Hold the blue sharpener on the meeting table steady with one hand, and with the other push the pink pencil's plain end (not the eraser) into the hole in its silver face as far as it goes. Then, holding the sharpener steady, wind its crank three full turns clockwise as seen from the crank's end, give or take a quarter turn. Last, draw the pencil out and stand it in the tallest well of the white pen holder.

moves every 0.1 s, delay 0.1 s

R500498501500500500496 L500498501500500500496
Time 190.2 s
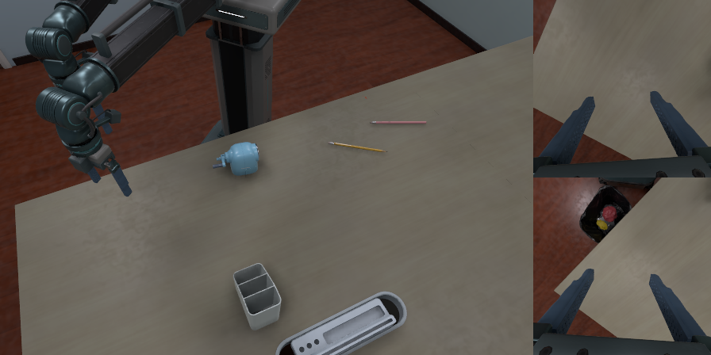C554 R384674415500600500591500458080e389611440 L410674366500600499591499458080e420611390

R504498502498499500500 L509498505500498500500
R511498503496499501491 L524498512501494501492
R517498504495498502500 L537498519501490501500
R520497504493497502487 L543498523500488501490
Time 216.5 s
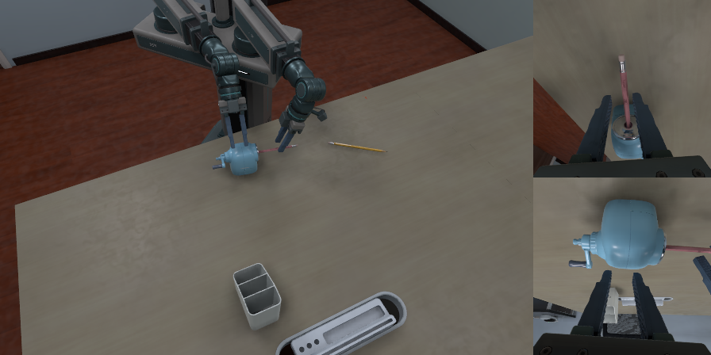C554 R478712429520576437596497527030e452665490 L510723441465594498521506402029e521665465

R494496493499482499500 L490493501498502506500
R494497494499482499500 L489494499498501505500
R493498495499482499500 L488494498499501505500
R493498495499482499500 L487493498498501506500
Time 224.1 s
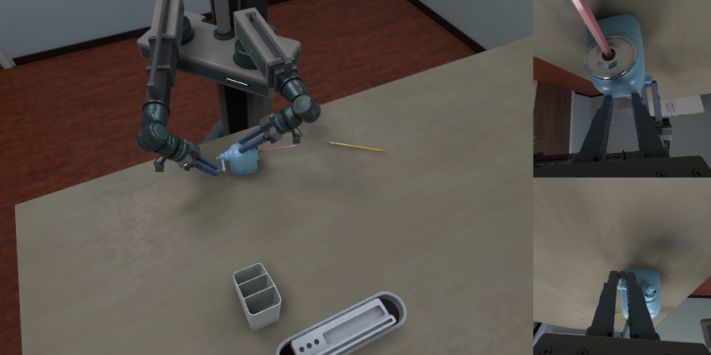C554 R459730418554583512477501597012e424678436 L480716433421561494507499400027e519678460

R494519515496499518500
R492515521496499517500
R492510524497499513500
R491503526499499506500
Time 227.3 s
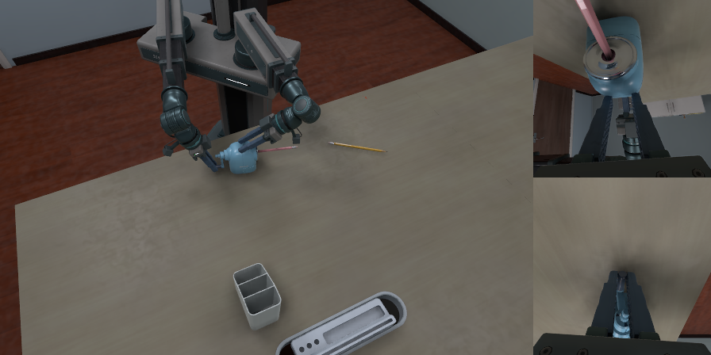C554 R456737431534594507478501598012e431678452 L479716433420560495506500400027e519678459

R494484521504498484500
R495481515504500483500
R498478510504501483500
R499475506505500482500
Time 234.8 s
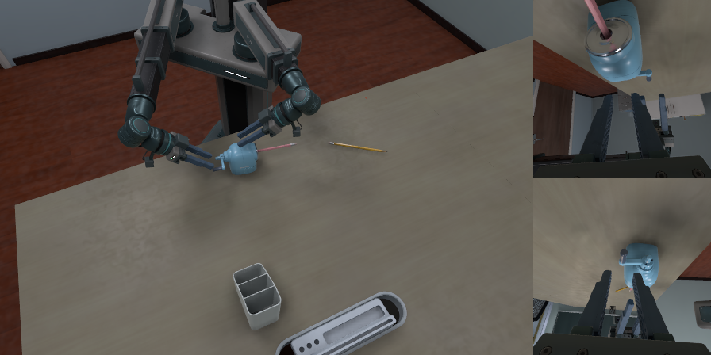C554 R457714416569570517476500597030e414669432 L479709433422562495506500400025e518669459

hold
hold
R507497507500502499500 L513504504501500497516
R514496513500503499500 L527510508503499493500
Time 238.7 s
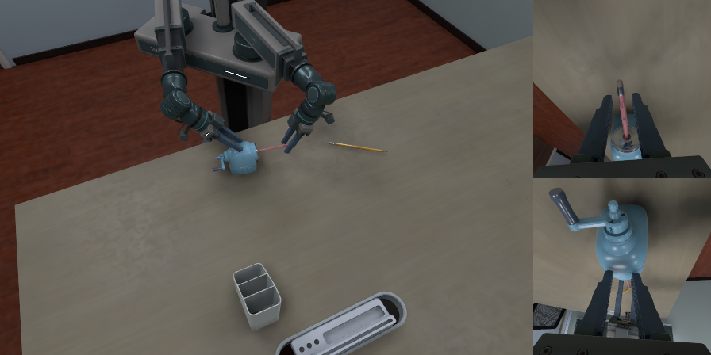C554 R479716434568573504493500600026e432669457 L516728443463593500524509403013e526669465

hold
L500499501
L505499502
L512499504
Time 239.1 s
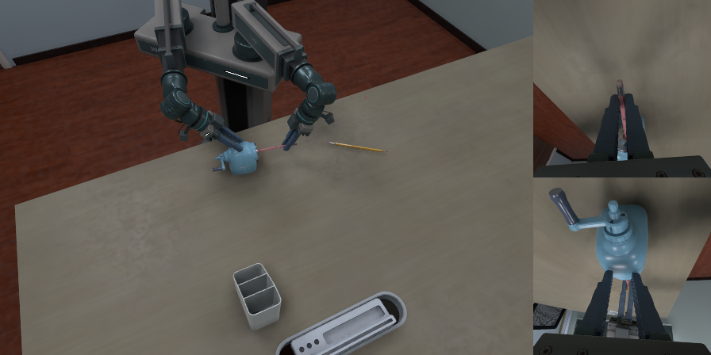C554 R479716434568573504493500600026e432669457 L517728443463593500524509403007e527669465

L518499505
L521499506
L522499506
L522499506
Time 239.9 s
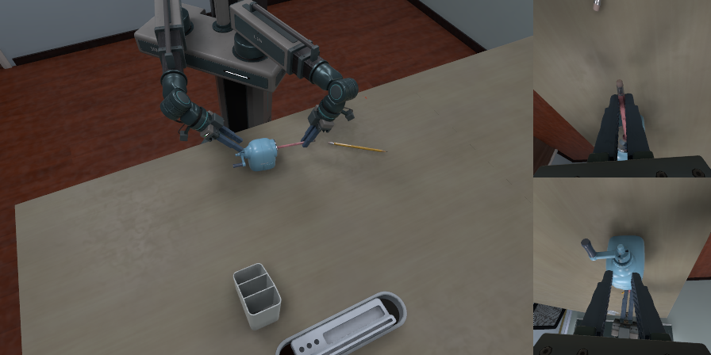C554 R479715434568573504493500600026e432669456 L534728447463593500524509403007e542669467

R495490499500502494500 L515506492498502490500
R494492499500502496500 L514507483491503488500
R494495499500501497500 L512504479486503489500
R495496499 L511500478484502491500
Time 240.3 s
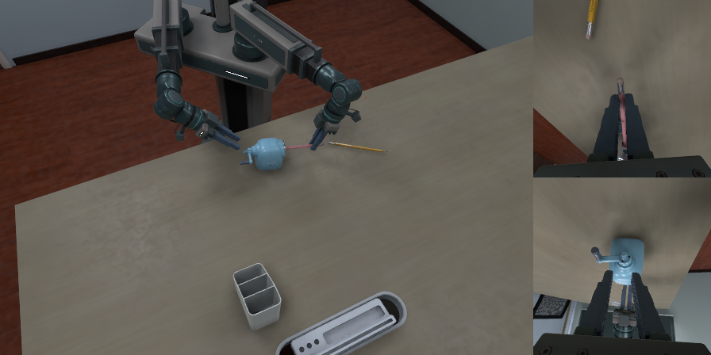C554 R477712433574568503496500600026e427669457 L541730442475597495520500402007e540669466

R496497499500501499500 L511497478483501491500
R496498499 L510494477482500491500
R496498499500501499500 L509491477482500491500
R496498499 L508489476483501492500
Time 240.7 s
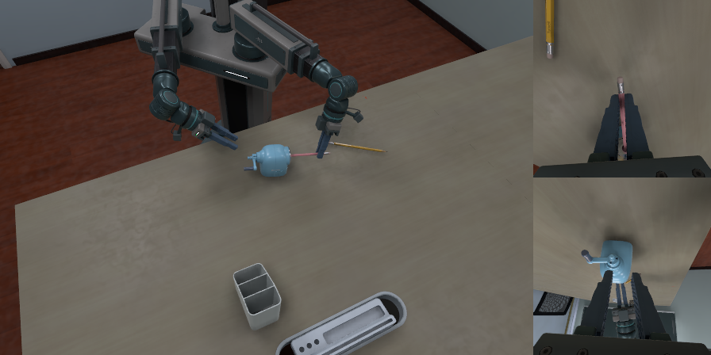C554 R475711432575566502497500600026e426669457 L546729433486595471516473405007e538669472

R496498500 L507486475483501493500
R496497500500501499500 L507483474483500493500
R496497500 L506480473483499493500
R496497500 L505478471483499492500
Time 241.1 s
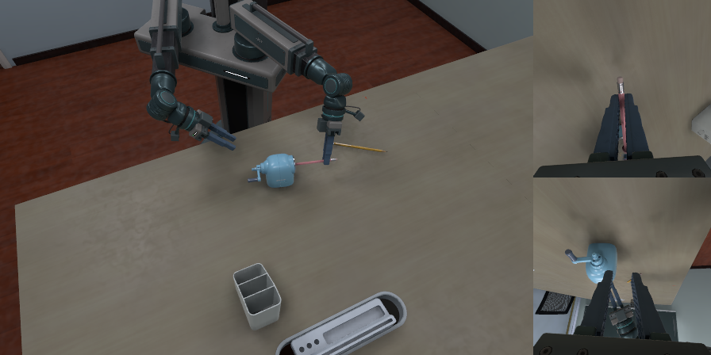C554 R474711432575566501498500600026e424669457 L549723421497585448510449415006e534669474

R495498500500501499500 L504477468484498491500
R494497499 L501476464485496491500
R493497499500501499500 L498477461487495490500
R493497498500501499500 L496479459490493489500
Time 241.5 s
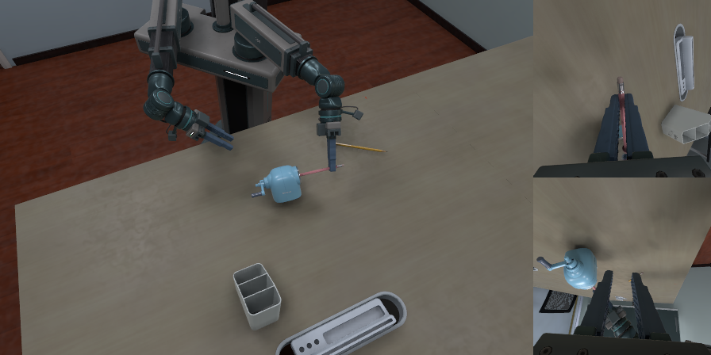C554 R472710431576565500499500600026e422669457 L551714406512571431505430429006e528669469

R492498498500502499500 L491483459494491488500
R492498498 L485487459497489488500
R492497499500501499500 L480491463501489488500
R492497499500502499500 L478494468504489488500
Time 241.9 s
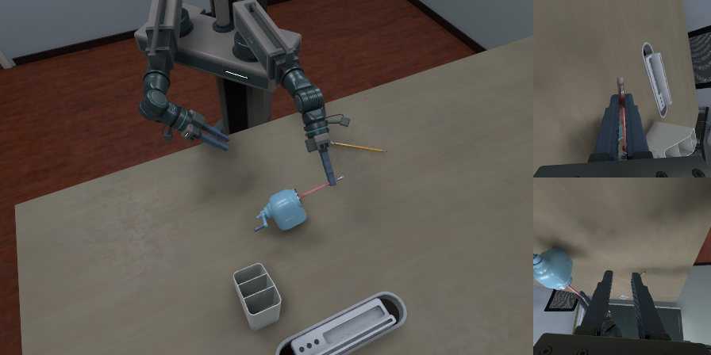C554 R469710430577564499501500600026e419669456 L546708387536561430500425434006e513669453

R493498499 L477495475505489489500
R494498499 L476494479506489489500
R494498499499501499500 L475493482508490487500
R493498498 L475492484510491486500
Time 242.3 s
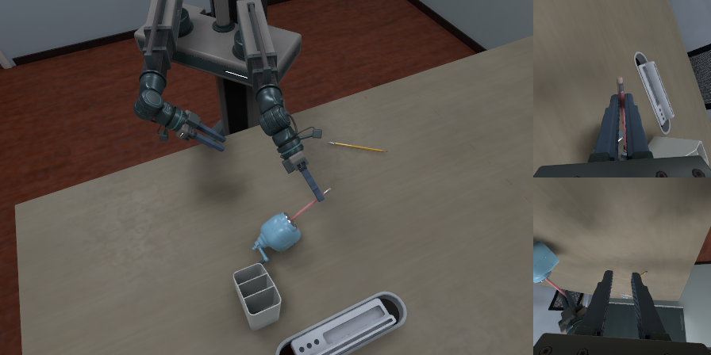C554 R466709429577563497503500600026e416669457 L536706376557558442498430429007e495669435

R493498498500502499500 L474489486511492485500
R494498498 L473487487511493485500
R494497499500501499500 L472485488511495485500
R494497498500501499500 L472484489512497485500
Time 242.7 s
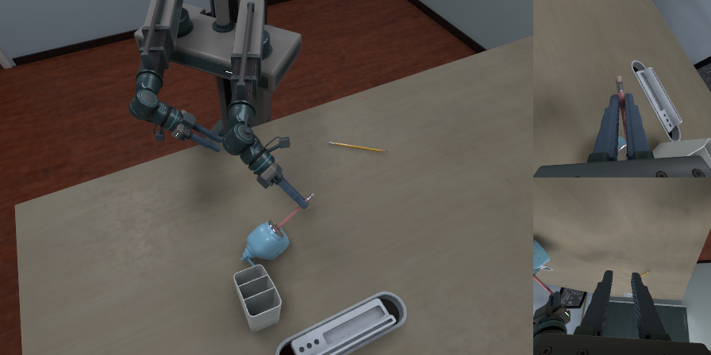C554 R463708428578562495506500600026e414669457 L524701369575550457493441420007e476669420

R494497498500501499500 L472482490512498484500
R494497499500501499500 L473480490511500485500
R494496499500501499500 L474478490511502485500
R495496499500501499500 L475477491510503485500
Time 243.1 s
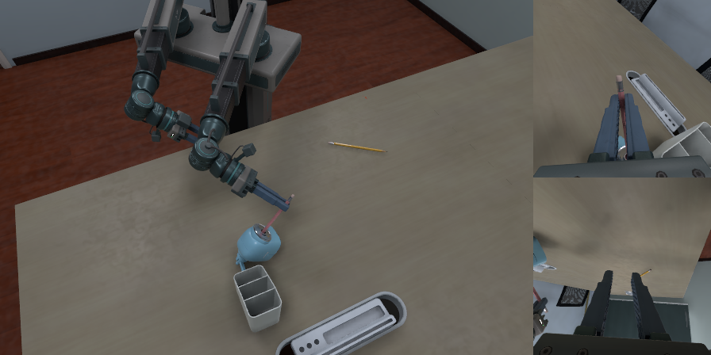C554 R460708427579561494507500600026e411669456 L511693363586537465482457411007e460669410

R495496499500501499500 L475475490509504485500
R494496500499501499500 L477474489508505484500
R494496500499501499500 L478473487507506485500
R495496500500501499500 L478472485506507484500
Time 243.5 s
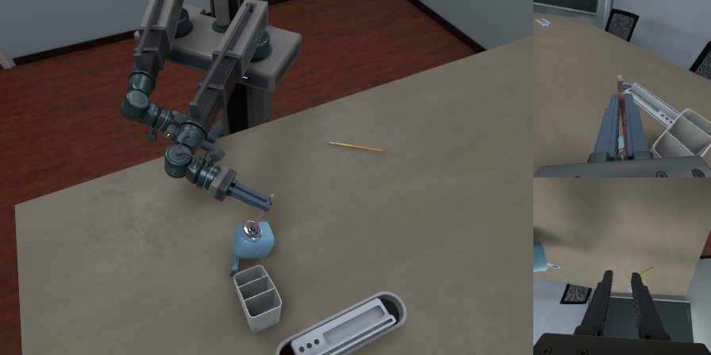C554 R458707426580559493509501600026e408669457 L501683358591521463468475408007e449669406

R495496499500501499500 L479471482505507484500
R494496499500502499500 L479470479504506484500
R494496499500502499500 L478469472503506484500
R494496499500501499500 L478469467502505484500
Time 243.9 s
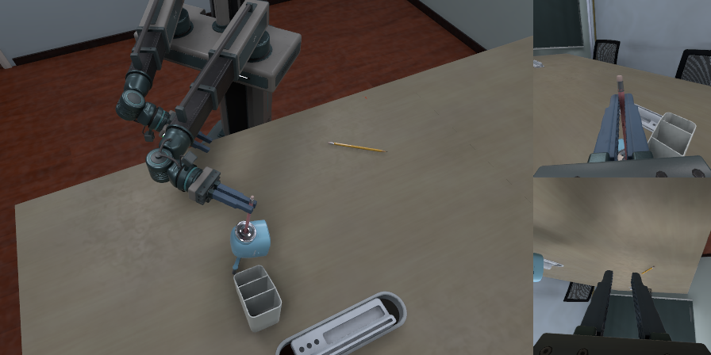C554 R455706425581558491511500599026e406669457 L491671349589502455456492411007e442669400

R494496499500501499500 L479471461500503486500
R494496499500501499500 L480476458499502489500
R495496499500501499500 L482483460498500493500
R496497499 L485488466497498496500
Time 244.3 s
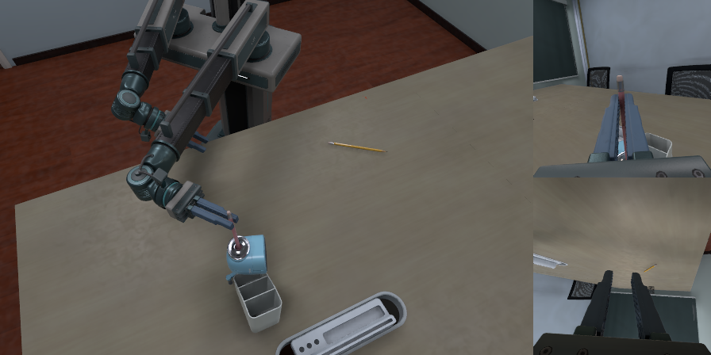C554 R453705424582556490513500599026e403669457 L482661331587486452452502412007e435669383

R497497500 L490492474498497498500
R498497501499501499500 L493495480498498500500
L496496490
R500498501500500500500
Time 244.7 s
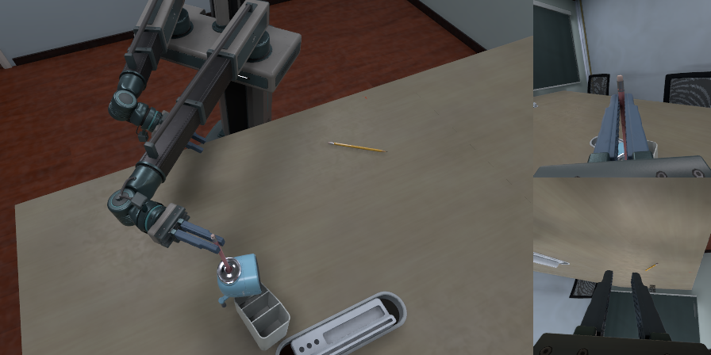C554 R452704424583555488514500599026e403669457 L478659320588483455455500411007e430669372

L500497502
hold
hold
hold
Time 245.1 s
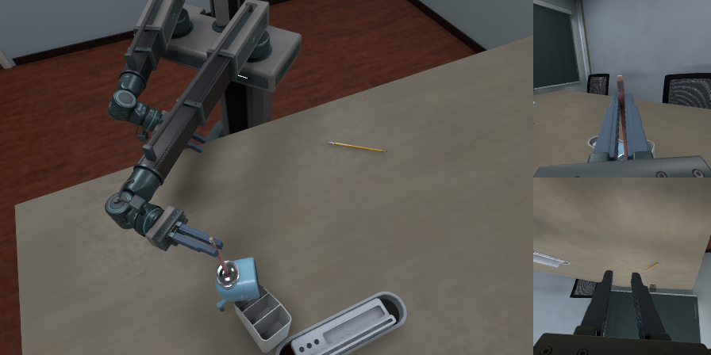C554 R452704424583555489513500599026e403669457 L478659320588483455455500411007e430669372

R484498505500502500500 L499497503
R466497508500503499500 L499497505
R455496510499504499500 L497496508500499499500
R451496510499505499500 L496497511
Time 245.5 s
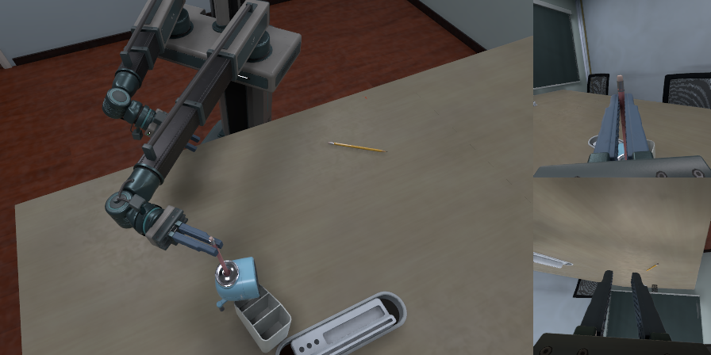C554 R442704426583555486517500599026e393669461 L477659321588483455455500411007e430669373

R449496511499505499500 L495497514
R449496511500505499500 L495497517499499500500
R448496511500505499500 L494497520
R449495511499505498500 L492497522
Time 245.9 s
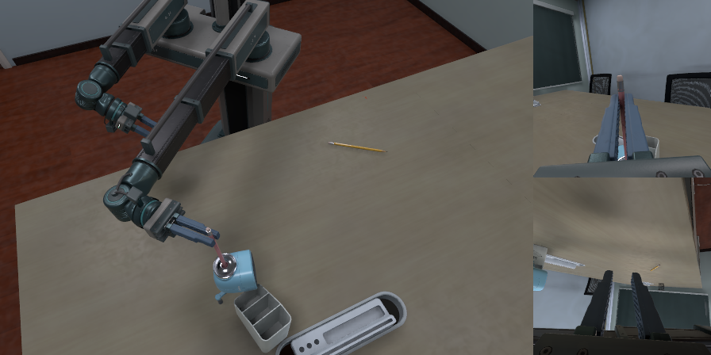C554 R419703430582553479525500597026e374669469 L475659327589483457456500410007e428669379

R449495511499505498500 L491497525500499500500
R448495511500505498500 L491497527
R449495511500505498500 L490497528500499500500
R450495511499504499500 L489497529500498500500
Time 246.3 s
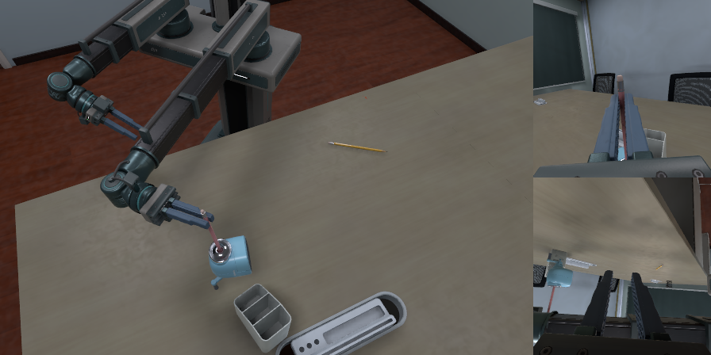C554 R393701435582550471533500594026e356669476 L470659339589483458457500410007e424669389

R455496510499504499500 L490497530
R461496508500504499500 L490497531
R470496507500503499500 L489497532499499500500
R478496505500502499500 L489497531500498500500
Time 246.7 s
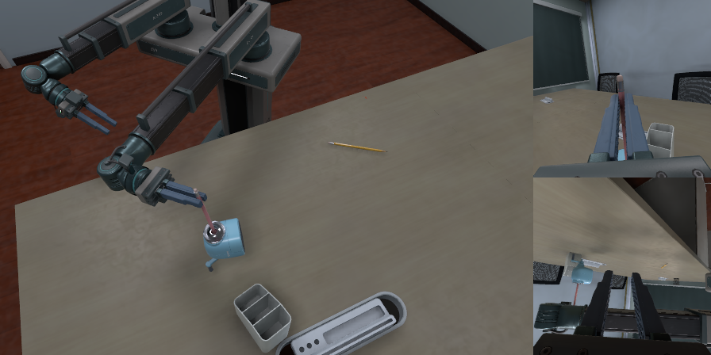C554 R377700439581548467538500593026e341669480 L466659351590483459458500409007e420669401

R489497503 L489498530500498500500
L491498530
R501499501 L491497529499499500500
L491497527
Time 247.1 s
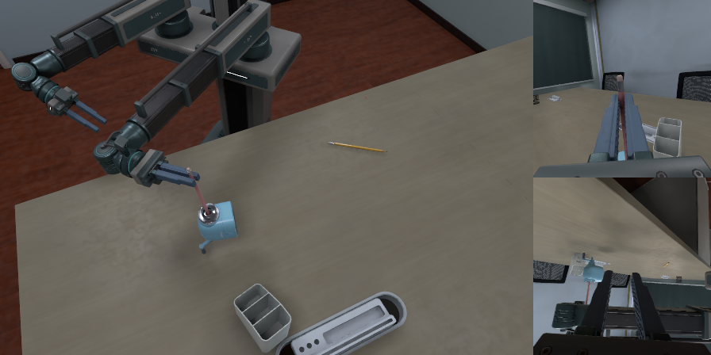C554 R373699440581547466539500592026e339669481 L461659364590483461460500408007e416669412

L491498524500498499500
L493498522
L494498520
L495498518
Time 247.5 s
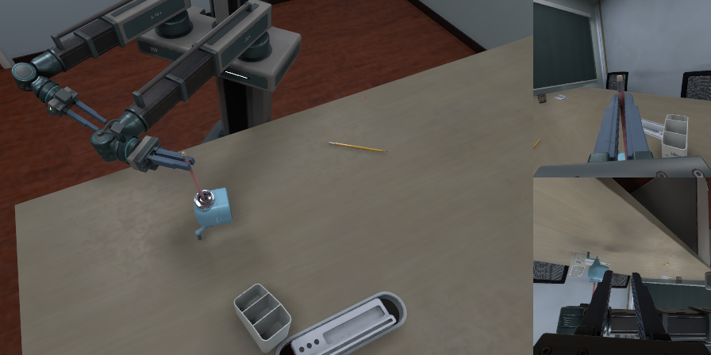C554 R373699440581547466539500592026e339669481 L457659374591483463462500408007e413669420

L496498515500499500500
L496498512
L498498508
L500498505
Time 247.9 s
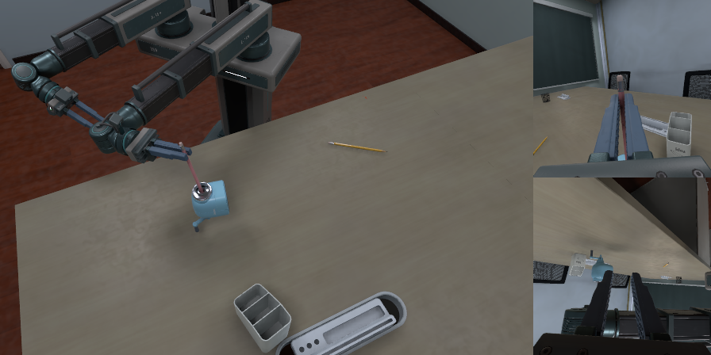C554 R373699440581547466539500592026e339669481 L455659379591483463463500407007e411669424

hold
L500497501
hold
hold
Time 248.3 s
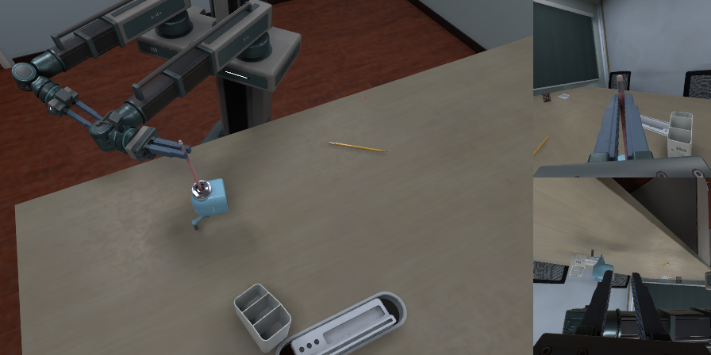C554 R373699440581547466539500592026e339669481 L454659380591483463463500407006e411669424

L501498501
hold
hold
R501498501
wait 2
L501498501
R501503501e500505499 L501503501e500505500
R501511501e500513499 L501510501e500513499
R500517500e499519499 L501516501e500519499
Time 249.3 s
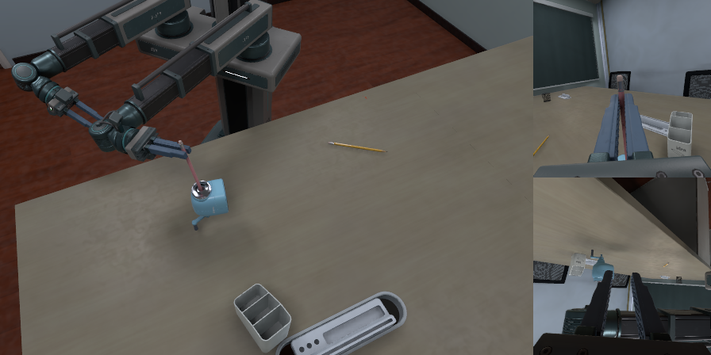C554 R373701440581547466539500592026e339672481 L454661380591483463463500407006e411672424

R500517500e499519499 L500516501e500519499
R501511501e499513499 L500510501e499513499
hold
hold
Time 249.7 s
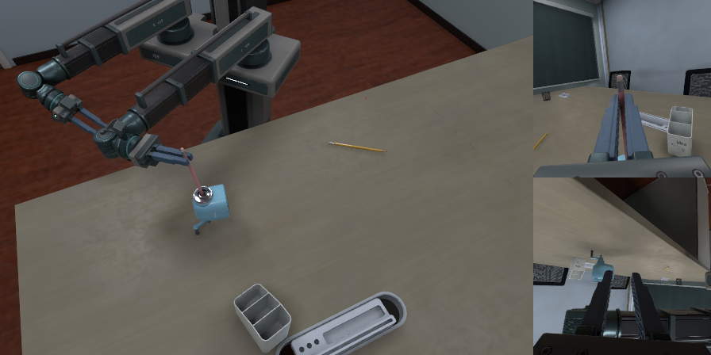C554 R373707440581547466539500592026e339677481 L454666380591482464463500407006e411677424

hold
L501501500
hold
L502501500500500501500
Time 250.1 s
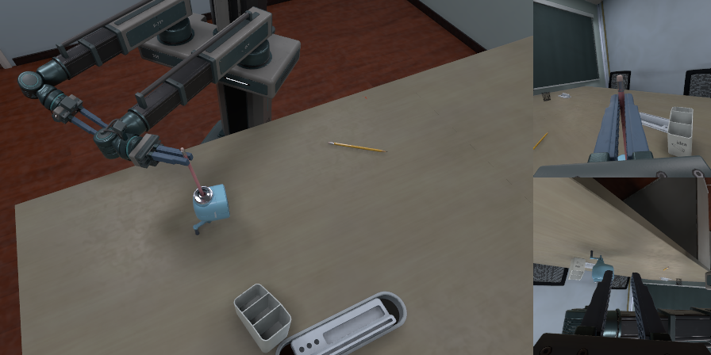C554 R373707440581547466539500592026e339677481 L454666380591482464463500407006e411677424

L508501501499500501500
L516501503497500502500
L522501505496500503500
L526502506496500503500
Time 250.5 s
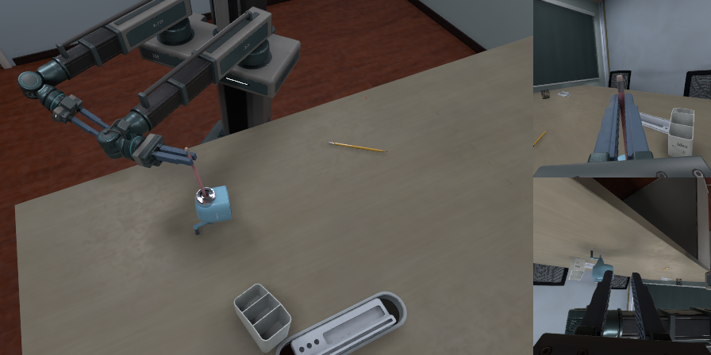C554 R373707440581547466539500592026e339677481 L460667381592483464463494407007e416677425

L529503506497499503500
L532505506496499504500
L532507506496499505500
L533509506497499506500
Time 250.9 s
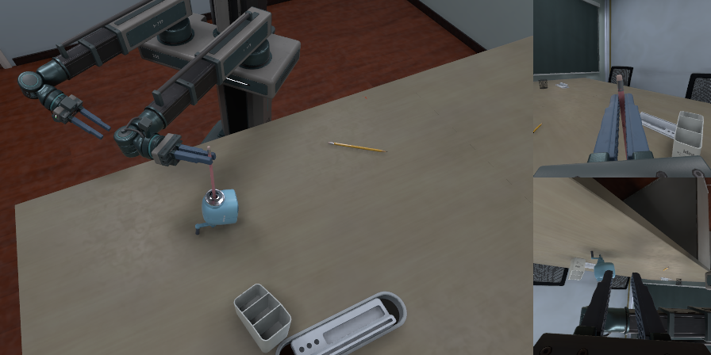C554 R373707440581547466539500592026e339677481 L471669384593487466464486408007e427677428

L533511506497499507500
L531512507497499507500
L530513506497499508500
R500499500 L529514505497499508500
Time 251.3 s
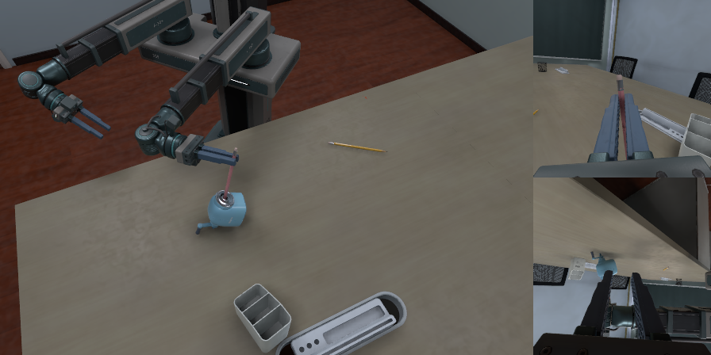C554 R373707440581547466539500592026e339677481 L485675386594496468468476409007e438677430

L529514505498498508500
L528515506498498508500
L527514506498499508500
L526514506497499508500
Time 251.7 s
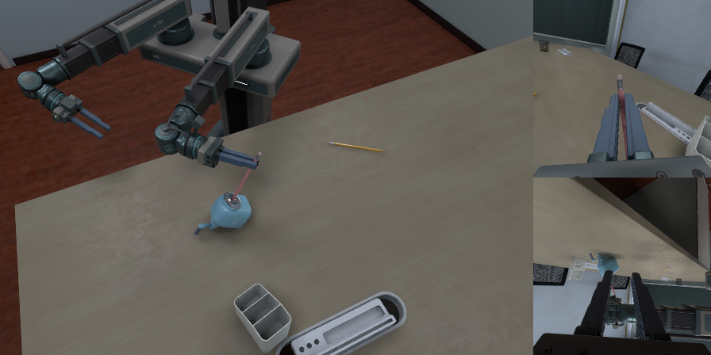C554 R373707440581547466539500592026e339677481 L497682388595507470474467409007e448677432

L526513506497498507500
L525512506498498507500
L524513506498498507500
L523513506498498507500
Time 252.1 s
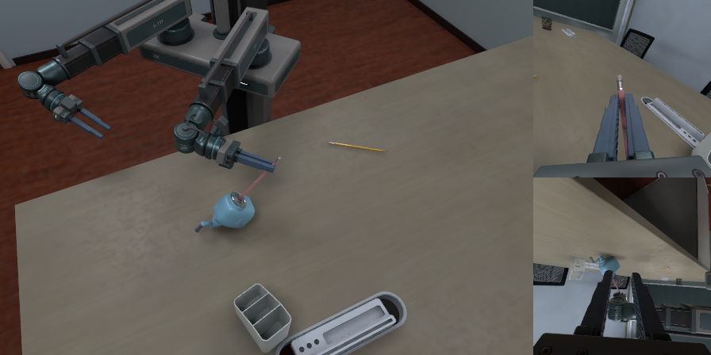C554 R373707440581547466539500592026e339677481 L508688391594517472481459411008e457677433

L521512505498498507500
L519511505499499506500
L516510504499499505500
L513509504499499505500
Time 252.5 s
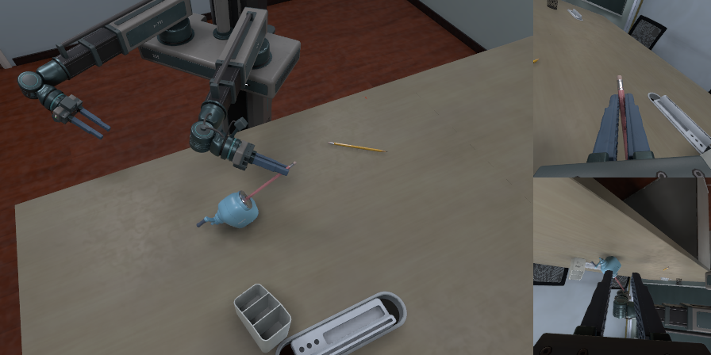C554 R373707440581547466539500592026e339677481 L517694392592527473488453412008e465677434

L510507503500500504500
L508505503500500503500
L505501502500500501500
hold
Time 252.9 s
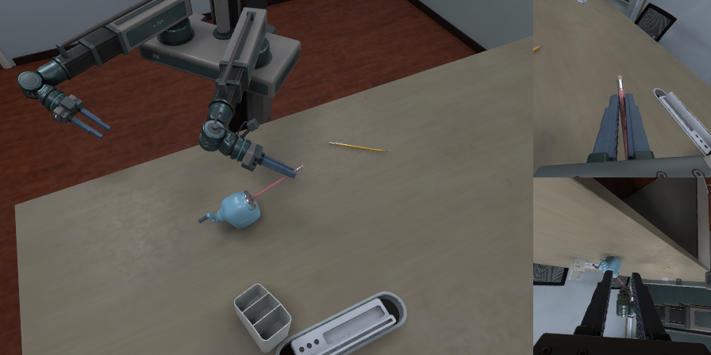C554 R373707440581547466539500592026e339677481 L521699393590534473493451413008e469677435

L501497501
hold
hold
L504501502499499501500
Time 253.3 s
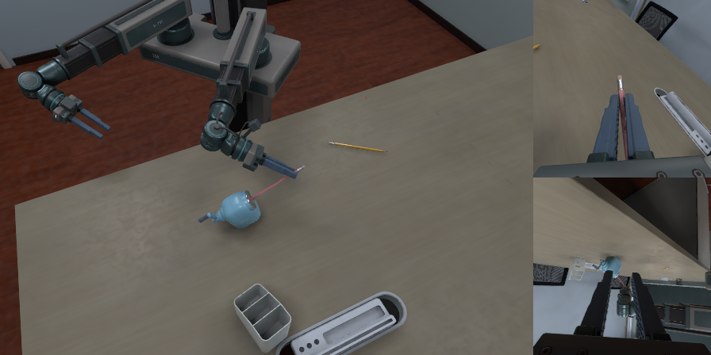C554 R373707440581547466539500592026e339677481 L521699393590534473493451413008e469677435

L507506504498499504500
L509509505497499506500
L510511505497499507500
L511513504496499509500
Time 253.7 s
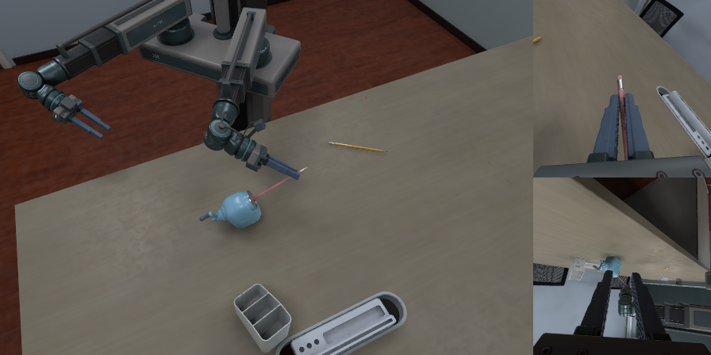C554 R373707440581547466539500592026e339677481 L524702394588540474498448415007e473677437

L510515504496498510500
L509516505495499511500
L508518505495500513500
L508520506495501514500
